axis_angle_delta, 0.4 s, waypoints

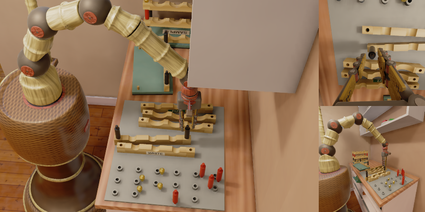R 670 -17 139, 1 0 -100, -98 -21 -1, 31. Base. Camera 780 -1079 1484, -14 64 -76, 98 21 -1

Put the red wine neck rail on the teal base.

position: -1.0 -0.2 4.3; rotation: 0.02 0.01 -1.00 15.2; gripper: 3.8
base: 0.0 0.0 0.0
